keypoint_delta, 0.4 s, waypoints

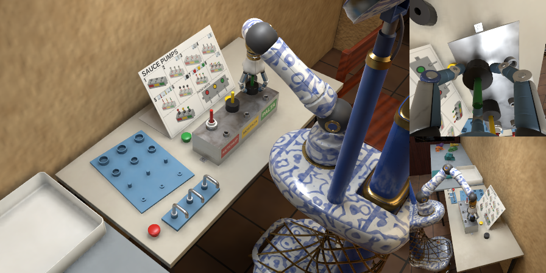R 176 1221 1457, 0 100 1, 8 1 -100, 53, tips 0 -35 147, 31 16 147, -30 17 147. Base. Camera 2153, -1 72 69, 100 1 0

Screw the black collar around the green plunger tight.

R499501500457501497544500500t500494500i505504500m494503500 B500500500
